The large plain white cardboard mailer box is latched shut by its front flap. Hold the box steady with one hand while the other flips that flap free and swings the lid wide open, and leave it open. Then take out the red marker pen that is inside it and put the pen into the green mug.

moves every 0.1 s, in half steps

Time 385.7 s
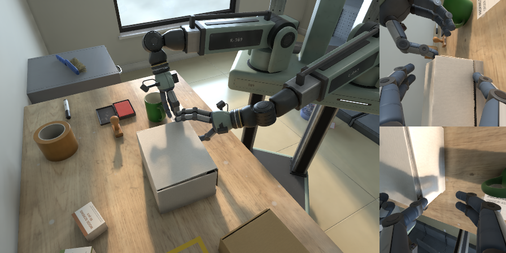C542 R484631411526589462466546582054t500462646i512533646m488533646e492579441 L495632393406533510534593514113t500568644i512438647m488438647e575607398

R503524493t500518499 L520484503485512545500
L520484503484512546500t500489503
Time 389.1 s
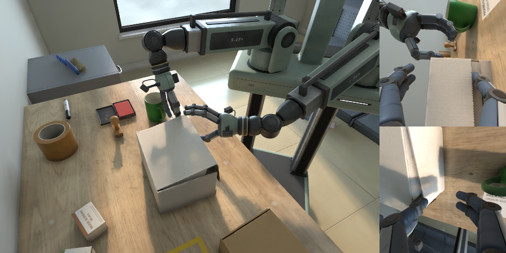C542 R485631410526590465465542584054t500463645i512534646m488534646e492577439 L499629394402508516509600503109t500564646i512438647m488438647e579614397

L522494504485514540500
Rt500506501 L522496504483512542500
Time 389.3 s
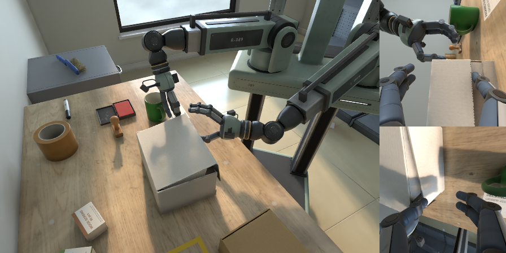C542 R485631410526590465466543584054t500462645i512534646m488534646e492577439 L501629395402498519497600499109t500564646i512438647m488438647e580619395

L525496504483514539500
Rt500507501 L528494505486514532500
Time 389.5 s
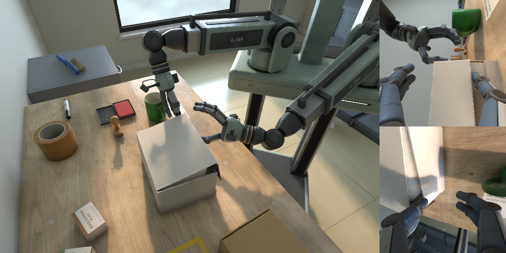C542 R485631410526590465466543584054t500462645i512534646m488534646e492577440 L503628395403490522488599495109t500564646i512438647m488438647e581624394

Rt500508501 L529492506489514523500
L527488508492516513500
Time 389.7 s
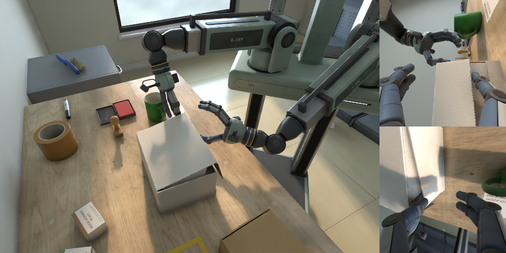C542 R485631410526590465466543584054t500463646i512534646m488534646e492577440 L505627396405483527480598492109t500564646i512438647m488438647e582626392

Rt500509500 L527484508493518505500
Rt500509500 L530478508496518501500
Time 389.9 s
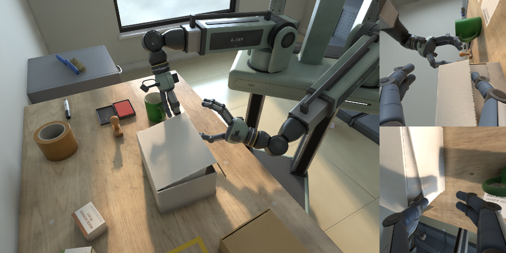C542 R485631410526590464466543583053t500463646i512534646m488534646e492577440 L508626397407482533478597491109t500564646i512438647m488438647e583626391

Rt500510500 L530470508498518497500
L530462508498518494500
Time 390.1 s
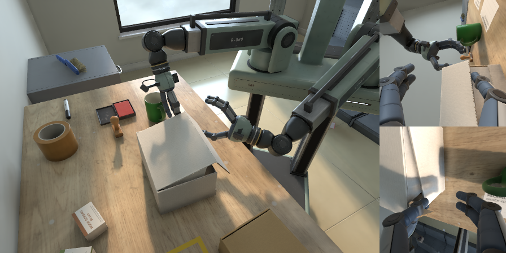C542 R485631410526590464466543583053t500463646i512534646m488534646e492577440 L511624398409483537478597491109t500564646i512438647m488438647e584624389

Rt500510500 L523452505500516493500
Rt500511499 L518446504500514493500
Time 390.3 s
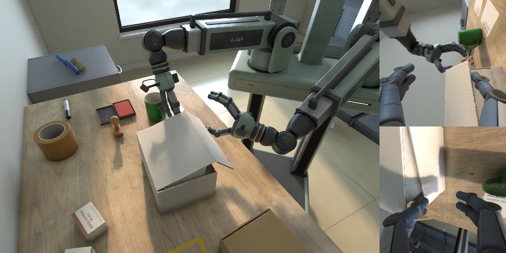C542 R485631410526590464466543583053t500464646i512534646m488534646e492577440 L513620399410485542480598492109t500564646i512438647m488438647e586620388

L510444500501512492500
Rt500511499 L504450499501508492500
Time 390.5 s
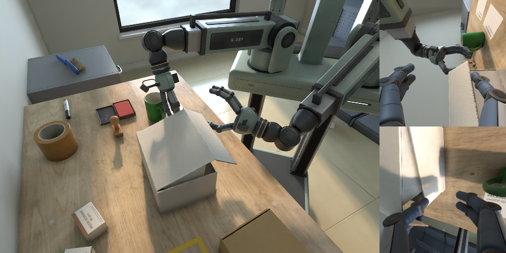C542 R485631410526590464466543583052t500464646i512534646m488534646e492577440 L514615399411487545482598493109t500564646i512438647m488438647e586616387

Rt500511499 L500462497503504493500
Rt500512499
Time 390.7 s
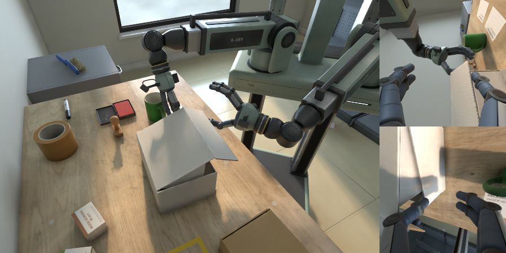C542 R485631410526590464466543583052t500464646i512534646m488534646e492577440 L514613400412488545484598493109t500564646i512438647m488438647e586612387

hold
hold
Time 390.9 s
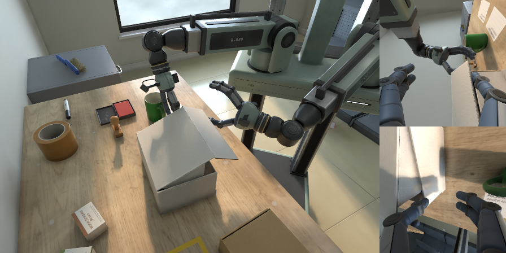C542 R485631410526590464466543583052t500464646i512534646m488534646e492577439 L514612399412488545484598494109t500564646i512438647m488438647e586611387

Rt500512499
Rt500513499
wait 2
L498500497
Rt500513498 L495500496
Rt500514498
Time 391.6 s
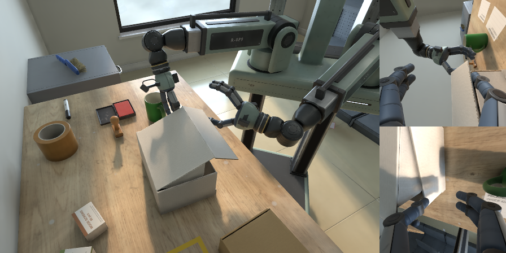C542 R485631410526590464466543583052t500465646i512534646m488534646e492577439 L514612399412488545484598494109t500564646i512438647m488438647e586611386

L496500498
hold
